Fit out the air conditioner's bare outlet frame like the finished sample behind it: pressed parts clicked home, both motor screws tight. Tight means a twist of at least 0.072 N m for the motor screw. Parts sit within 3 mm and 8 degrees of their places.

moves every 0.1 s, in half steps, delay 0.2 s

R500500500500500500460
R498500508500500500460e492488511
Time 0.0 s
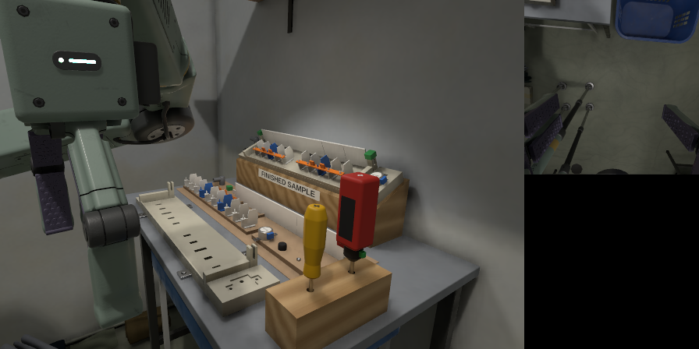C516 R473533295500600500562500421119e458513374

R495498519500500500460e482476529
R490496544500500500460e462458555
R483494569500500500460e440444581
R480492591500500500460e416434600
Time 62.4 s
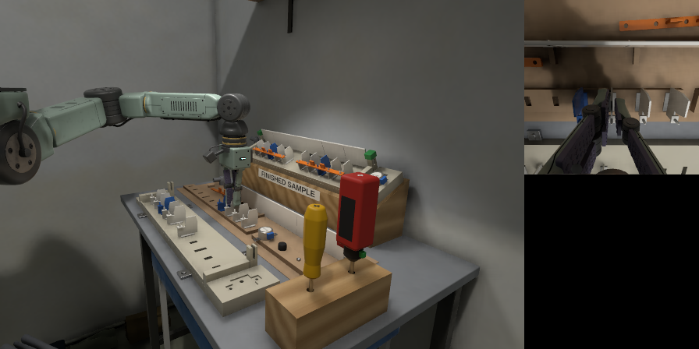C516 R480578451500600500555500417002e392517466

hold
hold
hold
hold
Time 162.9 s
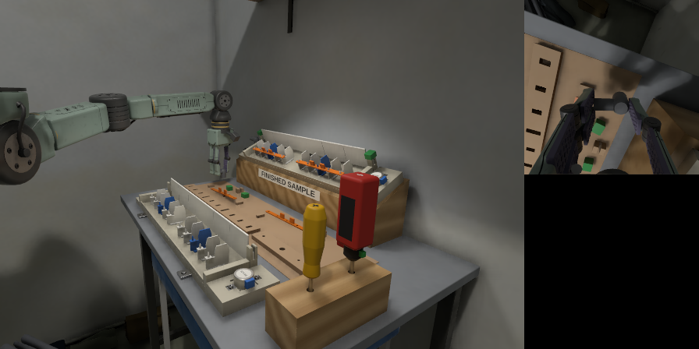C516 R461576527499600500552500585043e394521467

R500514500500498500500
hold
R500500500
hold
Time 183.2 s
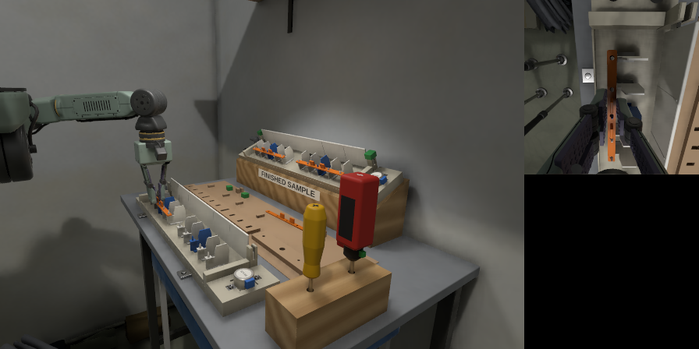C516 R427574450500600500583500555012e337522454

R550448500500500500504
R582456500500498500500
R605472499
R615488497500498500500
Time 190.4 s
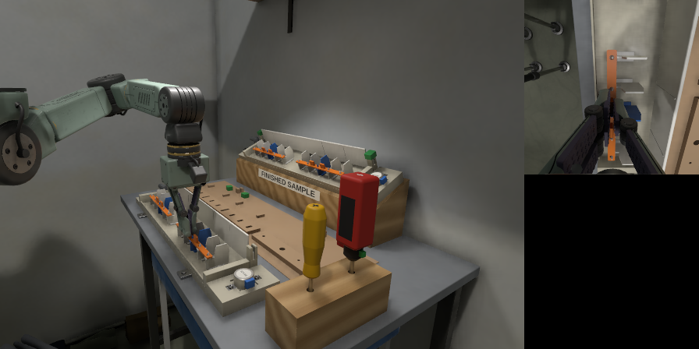C516 R461575400500600500583500555003e397509464

hold
R500500500500500500510
R500500500500500500506
hold
hold
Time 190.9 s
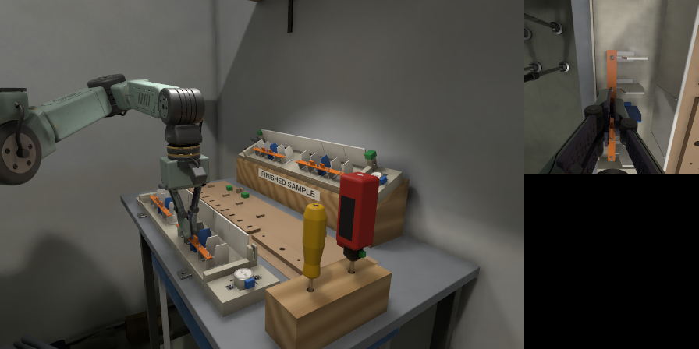C516 R461575400500600500583500555008e397509464

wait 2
R500488500
R500472504
R502456520
R504450539498502501515
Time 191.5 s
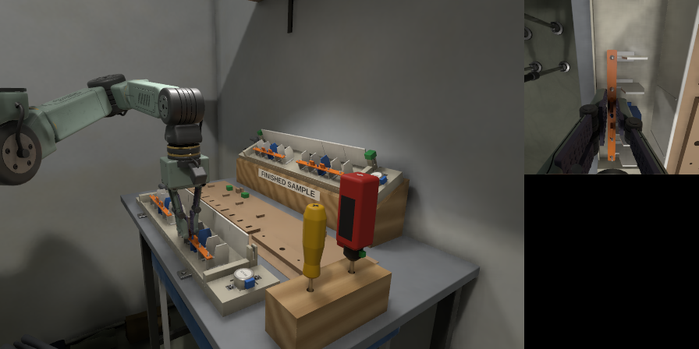C516 R461572400500600500583499555012e397508464

R507458570498504501500
R507470595500504500500
R508486608501504502500
R509494610501506502500
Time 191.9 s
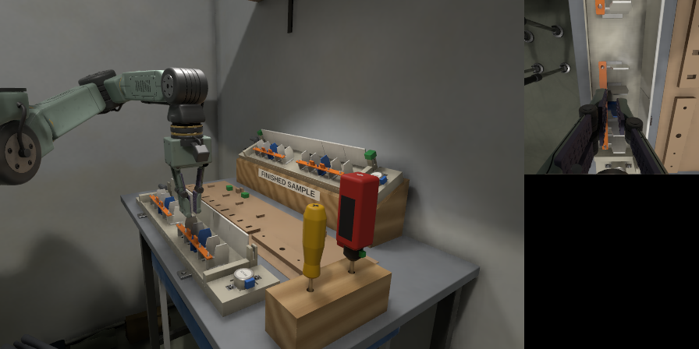C516 R462564410500600500584500554018e387508465

R510500611
R510500611502504499500
R507500611502504499500
R508500612502506499500
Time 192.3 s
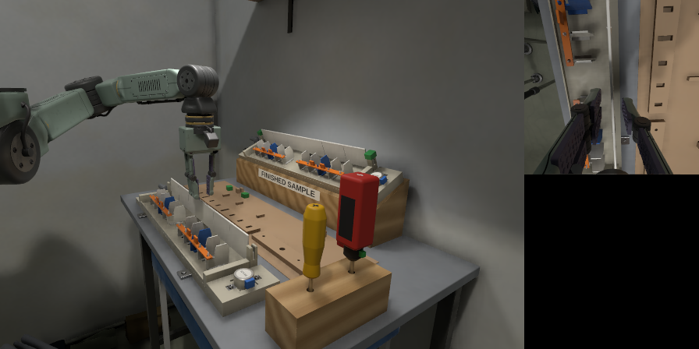C516 R464563435500600499586501551027e379512466

R510502611502506499500
R510502611
R509502610503504501500
R510500611503506501500
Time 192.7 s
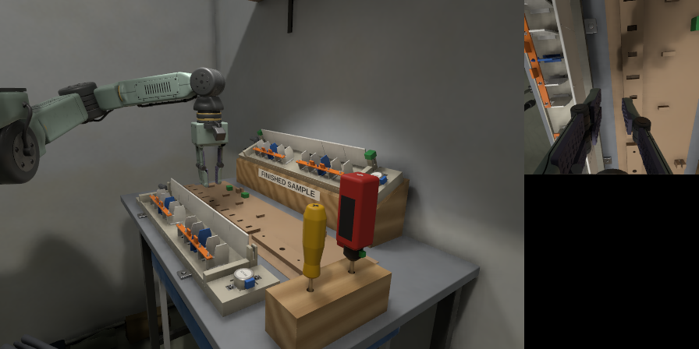C516 R465563456500600499588500547027e376515466

R511502611
R510504611502504499500
R509508610502506499500
R510512611
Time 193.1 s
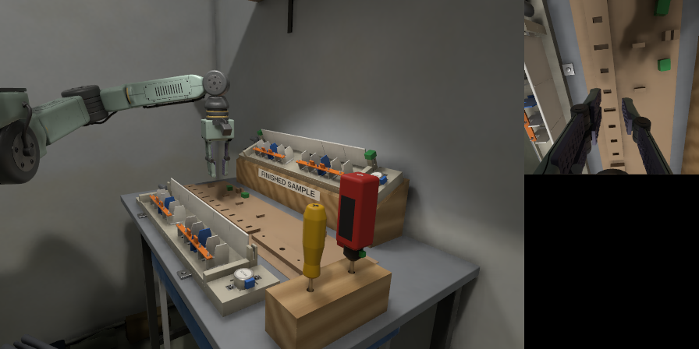C516 R467563481500600499590501544027e379517467

R511522606504504500500
R510534604504504500500
R509550589502504499500
R507558567502504499500
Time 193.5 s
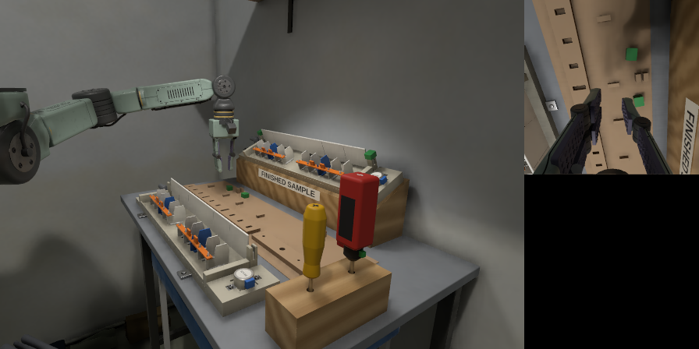C516 R468566500500600499591501542027e387519467

R506554540
R503540517
R502520503
hold
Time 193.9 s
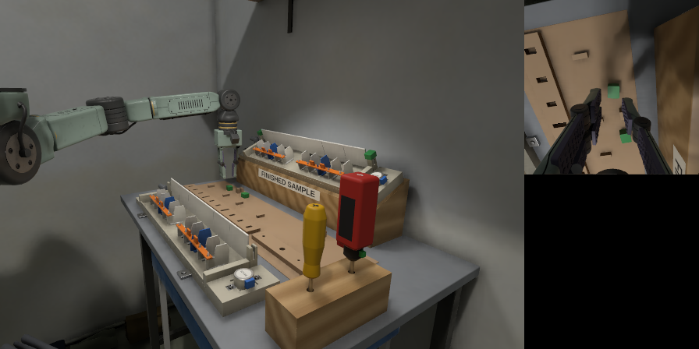C516 R469577513500600499592500540027e392524467

hold
hold
hold
R500508500503500496500
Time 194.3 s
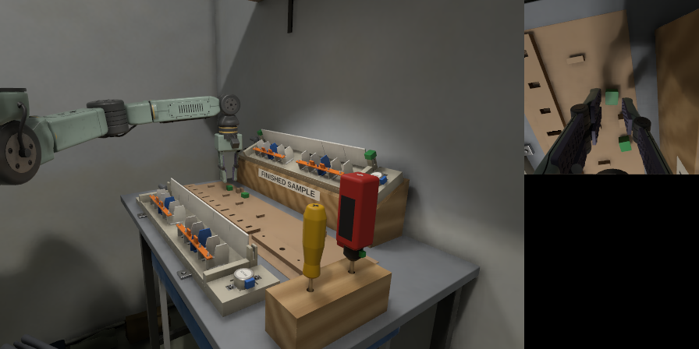C516 R469578513500600500592500540027e391525467

R499518498504502491500
R499526498
R499528498502500495500
R502526499
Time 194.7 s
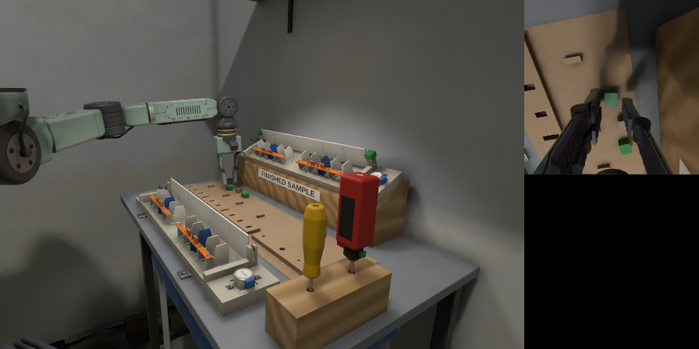C516 R469582513504600502592495539027e388527468

R500522500
R500512500
hold
R500500500
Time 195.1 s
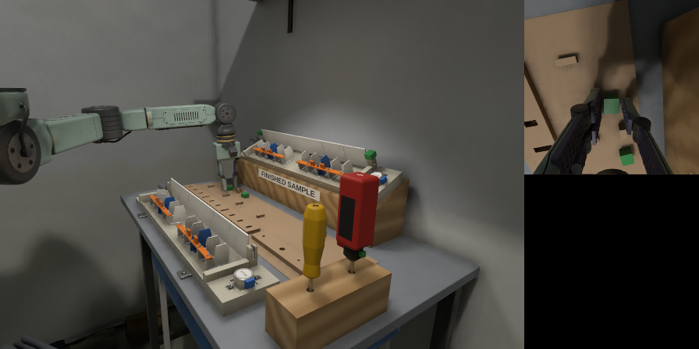C516 R469586512505600502592494539027e387529468

R500500500500500500483
hold
hold
hold
hold
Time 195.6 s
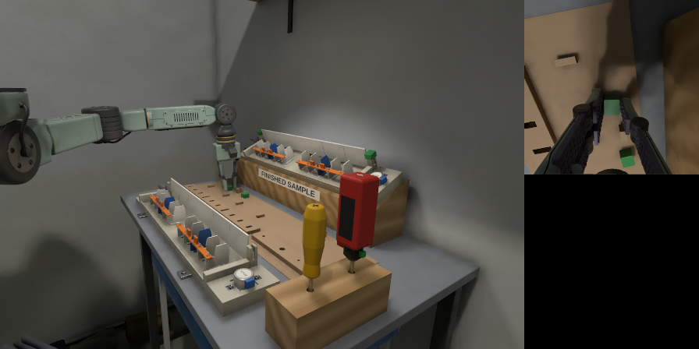C516 R469585512505600502592494539019e387529468

hold
hold
hold
R502490499
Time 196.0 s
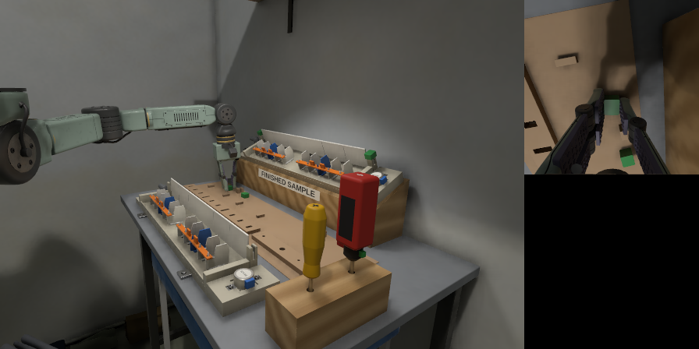C516 R469586512505600502592495539019e387529468

R500480500500502500500
R495470498501506502500
R488468495499514503500
R475476489498528505500
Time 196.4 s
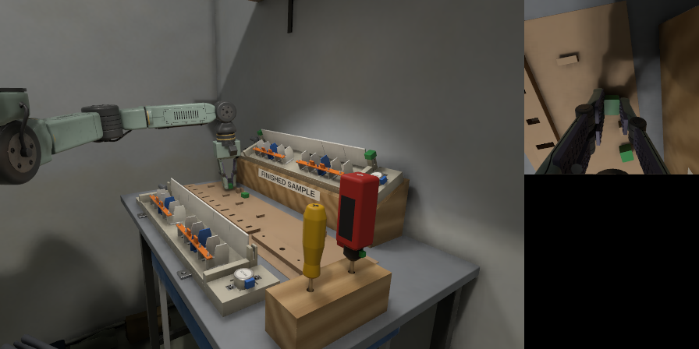C516 R469581512504600502593495537018e387527468

R466488485497540506500
R466504485498540505500
R474514487498532505500
R486522492498520505500
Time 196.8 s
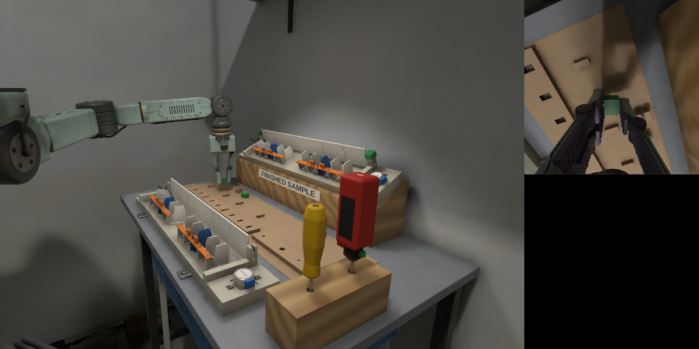C516 R463580509501600501599498512018e382525468

R494524497
hold
R500506500
hold
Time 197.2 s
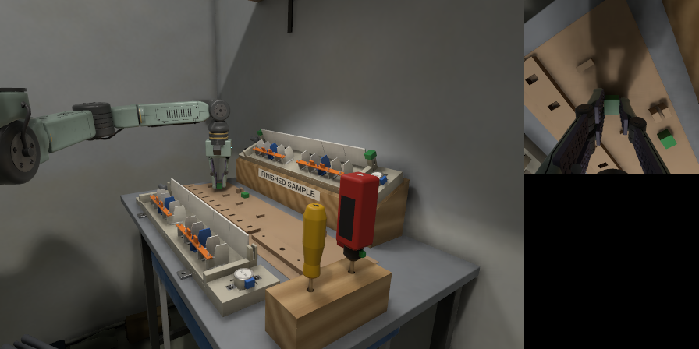C516 R461583509499600500600501506018e381527468

hold
R500504500504502495500
R500508500507502492500
R498512501505502493500
R498512501
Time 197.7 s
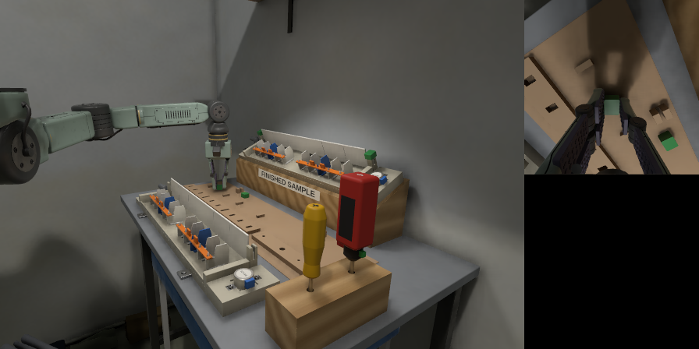C516 R461584508503600503600497505018e379528468

R500510500
hold
hold
R502502499
R502500499499500498510
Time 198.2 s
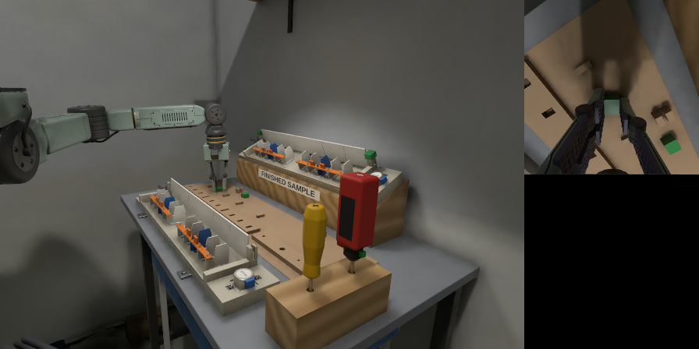C516 R461586509504600503600496505018e378529468

R502500499499500498508
R500500500
hold
hold
hold
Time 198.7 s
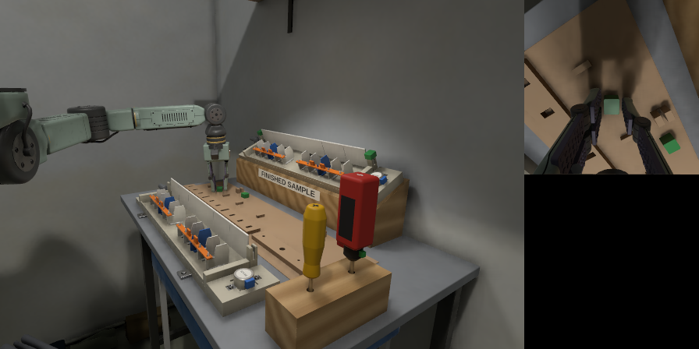C516 R461586509504600503600496505027e377529468

R500486500
R499472498
R499464498
R497466499
R498478501
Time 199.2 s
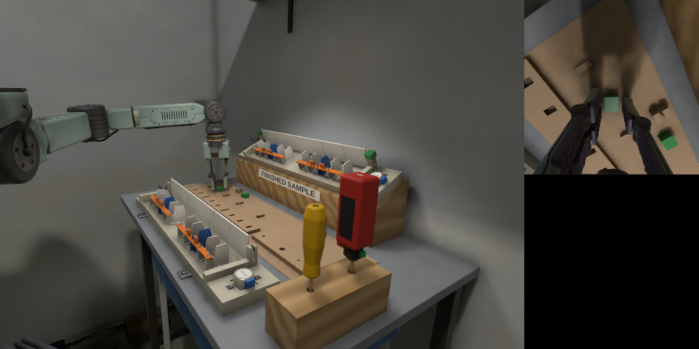C516 R461581508504600503600496505027e377527468

R500492500
hold
hold
R500500500500492500507
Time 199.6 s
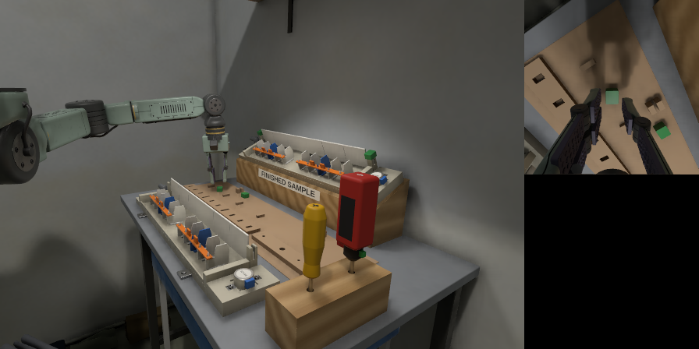C516 R461578508504600503600496505027e377525468

R500498500500480500500
R500498500498462501500
R500496500497446499500e508502502
R501496502496432500500
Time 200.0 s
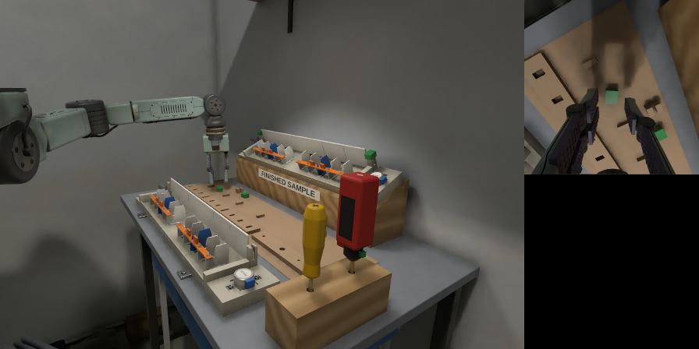C516 R461578508504600503598496518034e378525468

R501494502496426500500
R500494500497422502500
R500494500498422501500
R500496500498424501500
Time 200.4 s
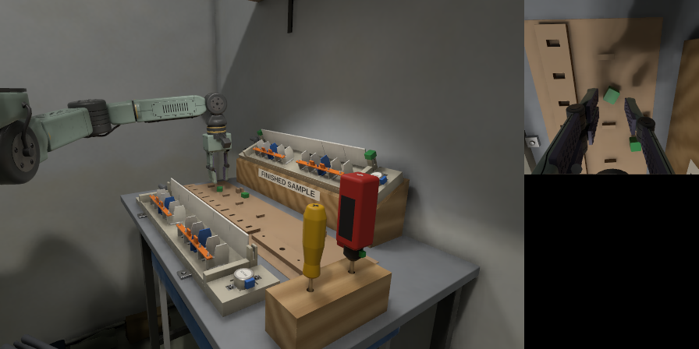C516 R461577508502600502572498569034e379524468

R500498500497422499500
R500500500498424501500
R501502502498426501500
R503506501498434501500
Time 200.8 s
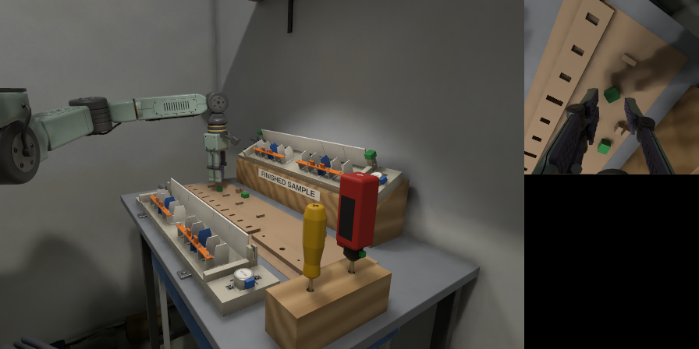C516 R461576509501600501532499595034e380523468

R502512499498450501500
R500516500498470501500
R500518500500486500500
R500514500
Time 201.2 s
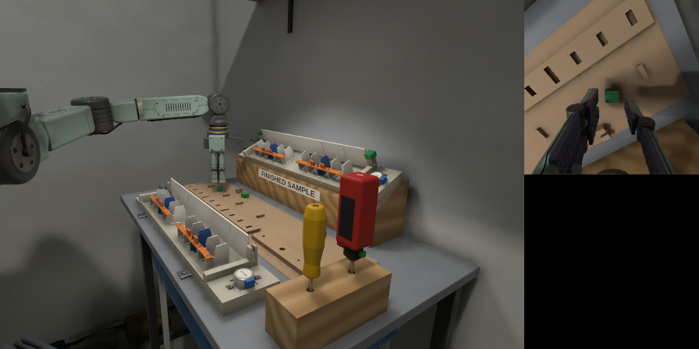C516 R462578509500600500495500600034e381523468

hold
hold
hold
R500510500500502500500
R501522502
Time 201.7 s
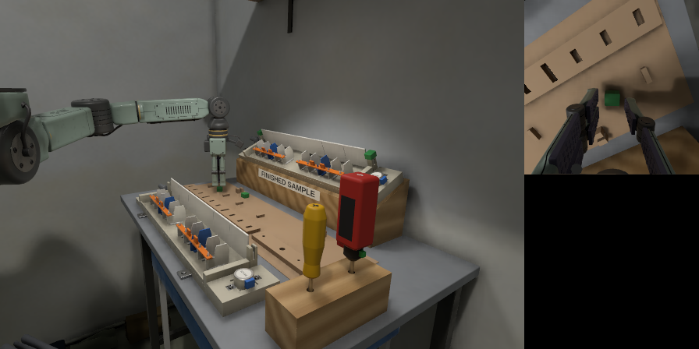C516 R462580509500600500493500600034e381524468

R501528502500502500500
R501522502
R498512501
hold
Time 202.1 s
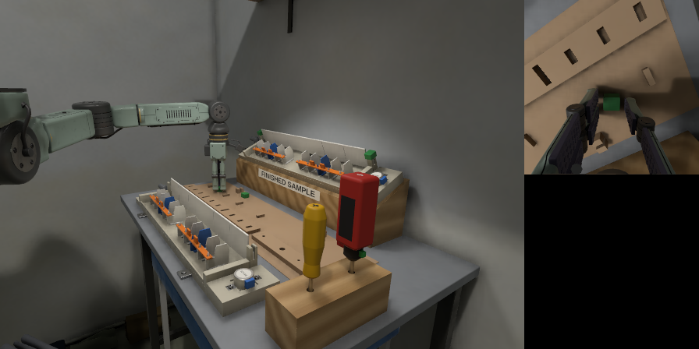C516 R462585509500600500495500600034e381526468

hold
R500500500500500500476
hold
hold
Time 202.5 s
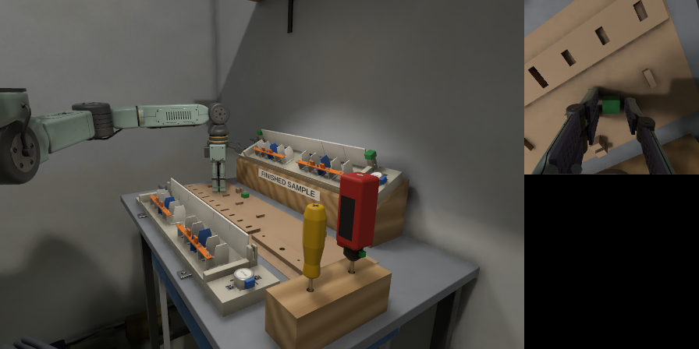C516 R461585509500600500495500600029e381527468

hold
hold
hold
hold
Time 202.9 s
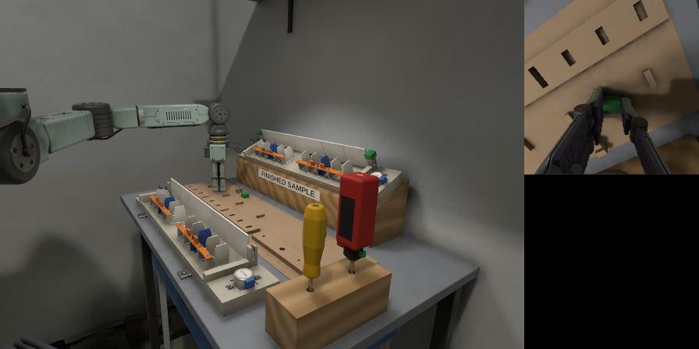C516 R461585509500600500495500600021e381527468

hold
R500486500
R499470498500502500500
R488454491500512500500
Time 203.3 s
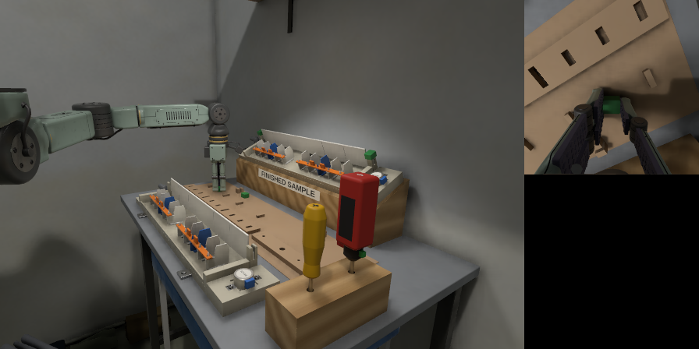C516 R462584509500600500495500600021e381526468

R472450479500522500500
R455452465500536500500e446482493
R443460456498548501500e435488490
R437466453498554501500e429490487
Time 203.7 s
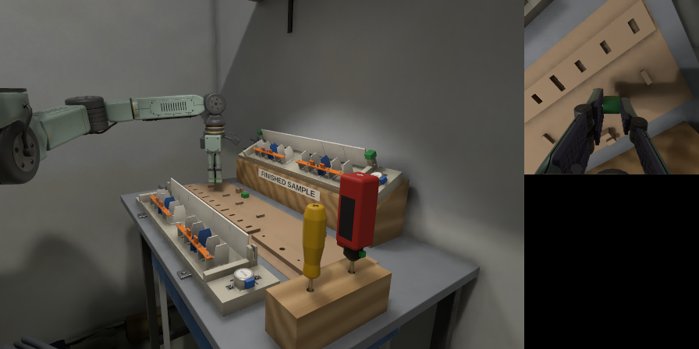C516 R455574504500600501514499599021e374522467

R433470450498556501500e427490484
R433472450498556501500e428494481
R433474450498556501500e431498479
R432472448497558502500
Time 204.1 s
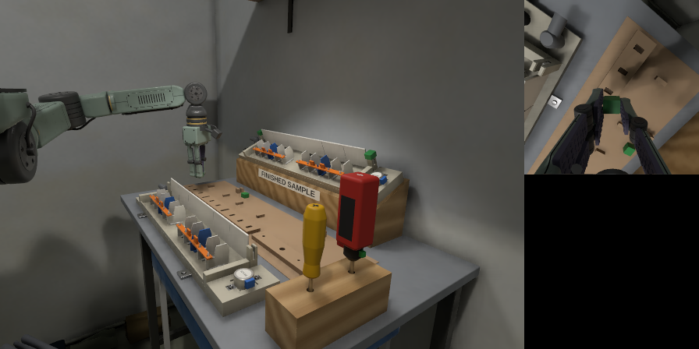C516 R443568495501600501546499589021e359520464

R435474449498556501500e433482471
R443484456498548501500e441470469
R453496465498540501500e453482473
R472512479498526501500e471500484
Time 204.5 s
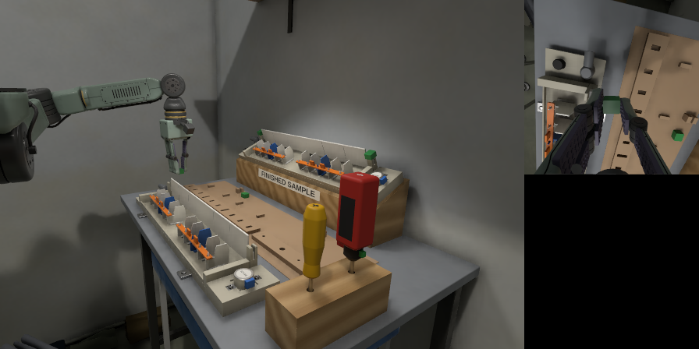C516 R430563485501600501576499565021e345517458

R488522491498512501500e488510495
R496518497e498510501
hold
hold
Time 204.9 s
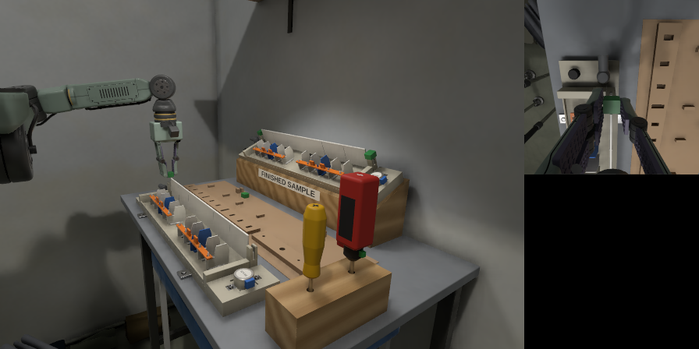C516 R427566482500600500583500555021e341518456

hold
R504502495
R507506492
R507514492
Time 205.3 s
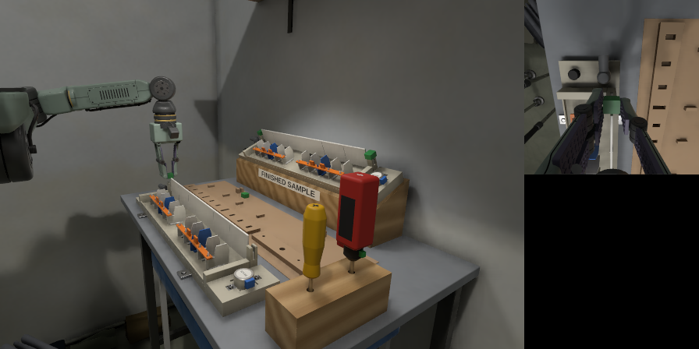C516 R427567482500600500583500556021e341518456

R503520496
R500524500
R498524501
R500524500
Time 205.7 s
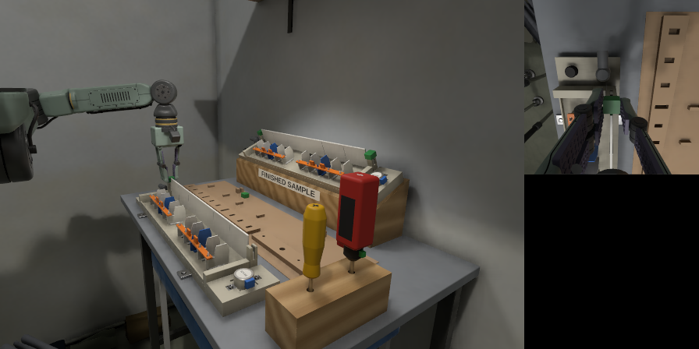C516 R427571481500600500583500555021e341519456

R500528500
R500528500
hold
hold
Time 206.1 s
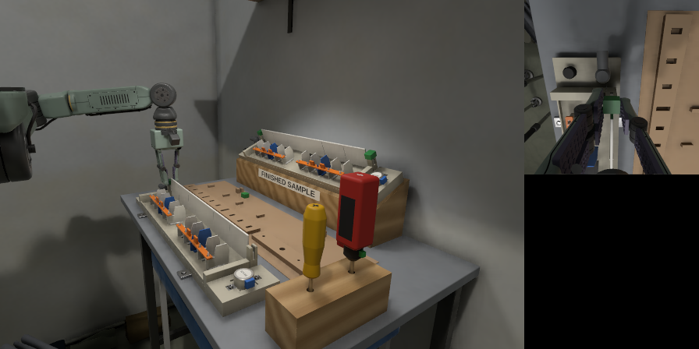C516 R427571481500600501583499555021e341520456

hold
R500514500
R500504500
R500498500
R500494500
hold
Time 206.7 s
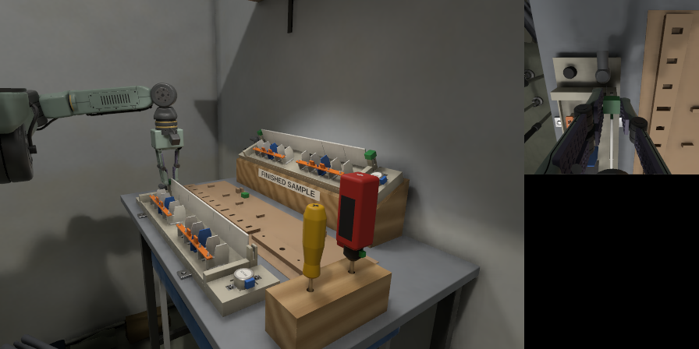C516 R427571481500600500583500555021e341520456

hold
hold
R500496500
R500498500500500500510
R500500500500500500507
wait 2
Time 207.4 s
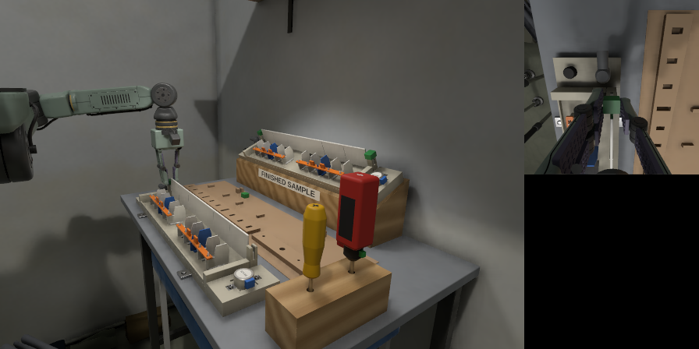C516 R427571481500600500583500555028e341519456

hold
R500500500
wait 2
R500488500
R503472501500502500500
R514454504500510500500
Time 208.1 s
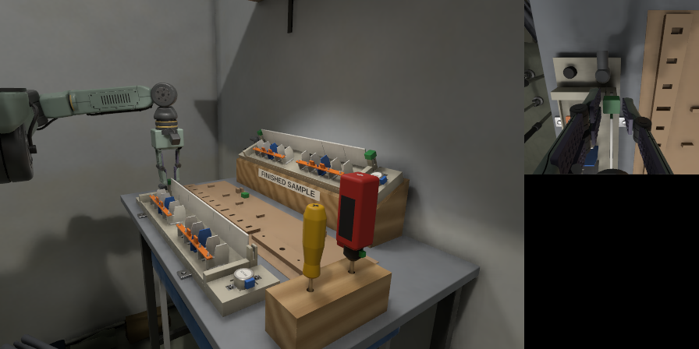C516 R427569481500600500583500555028e341519456

R529442507500522500506
R549448509500536500500
R564462512500548500500e562470520
R573474516500554500500e570462518
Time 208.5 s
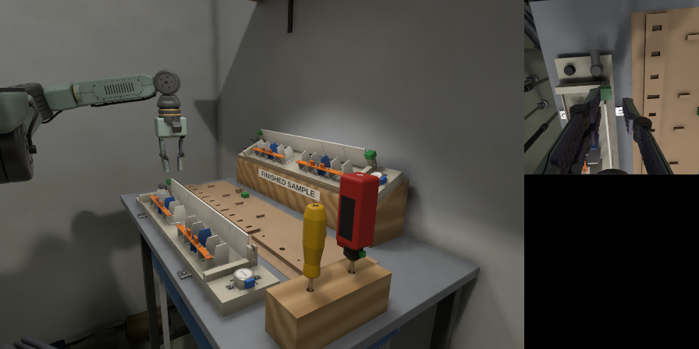C516 R435559482500600500592500539034e347515458

R574482518502556499500e572472517
R573490516502556499500e571496520
R575496515502556499500
R576500517500556500500
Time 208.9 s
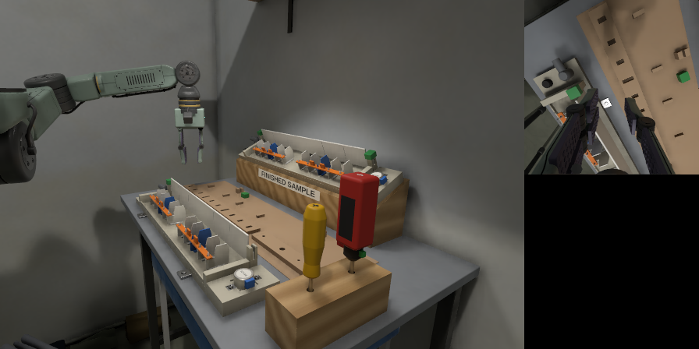C516 R448555485500600500600500505034e362510462

R576502517500556500500
R573508516502556499500
R573514516502556499500
R573522516502556499500
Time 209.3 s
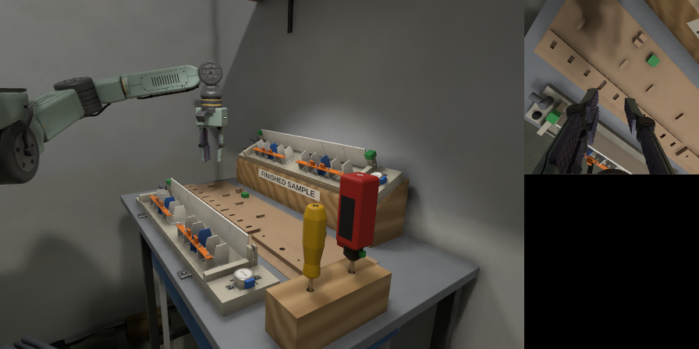C516 R465556489500600500592500460034e378512466

R572532515502554499500
R566550516502550499500
R558566514502544499500
R544580510502532499500
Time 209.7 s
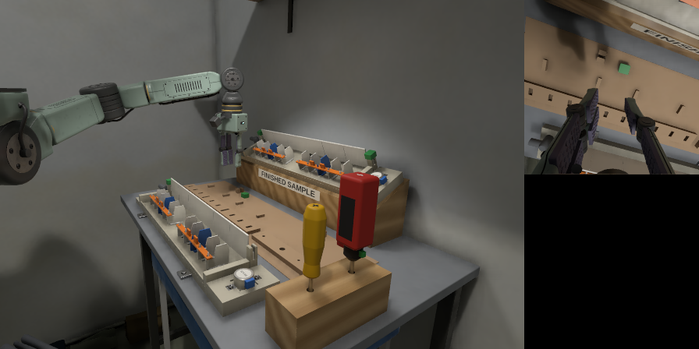C516 R480564492499600500571500430034e393516466

R529584507502520499500
R512566505502510499500
R504546503
R500522500
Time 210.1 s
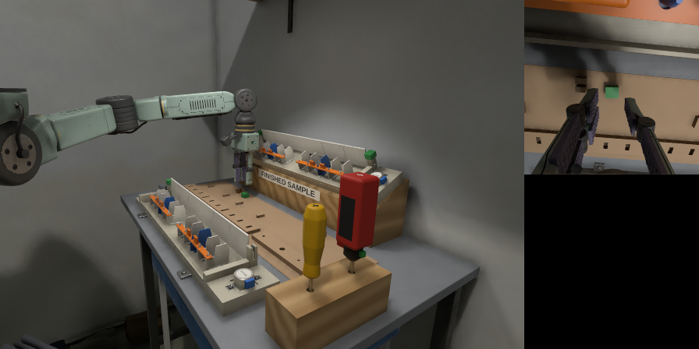C516 R485577494499600500561501421034e399524466

hold
hold
hold
R499512498
R497522499
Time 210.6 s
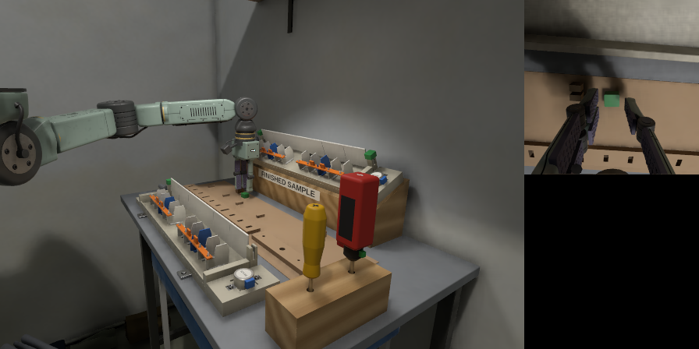C516 R485580493500600501561501421034e399525467

R497528499
R500522500
R500514500
hold
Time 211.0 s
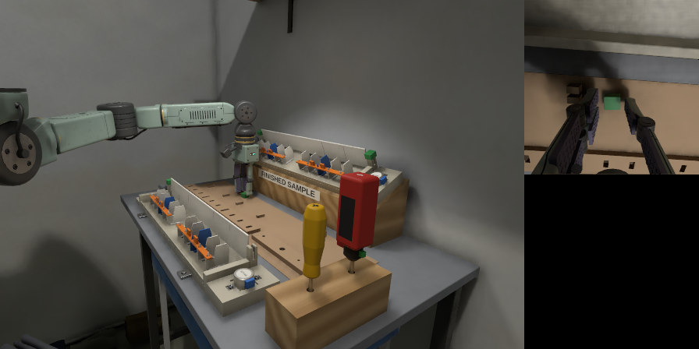C516 R484584493500600501561501421034e398527467

hold
R500500500500500500476
hold
hold
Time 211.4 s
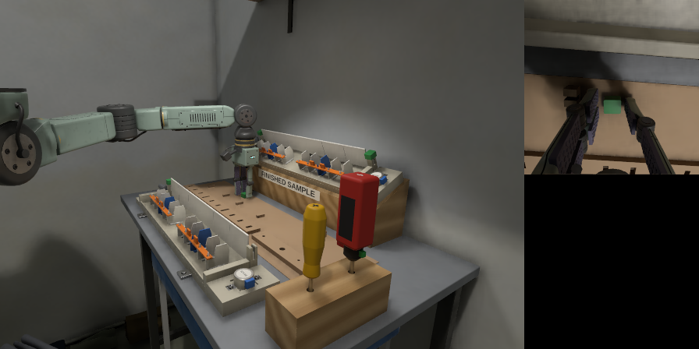C516 R484586493500600501561501421034e398528467

hold
hold
hold
hold
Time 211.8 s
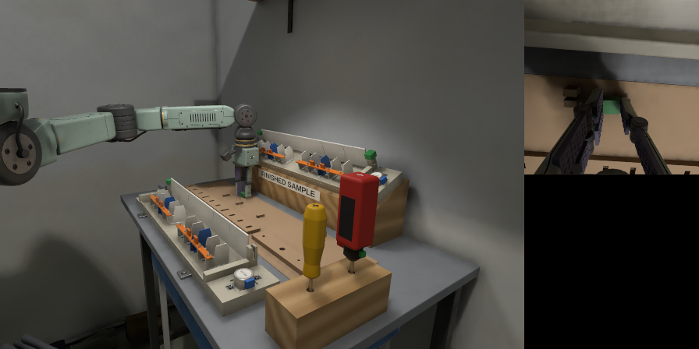C516 R484586493500600501561501421021e398528467

hold
hold
hold
R500486500
R500470496
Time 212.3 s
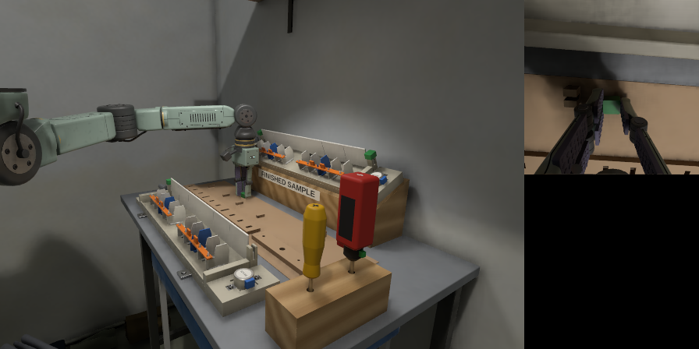C516 R484586493500600501561501421021e398528467

R502448483499494498500
R503438464500486500500
R507440439500476500500
R509454417498470501500
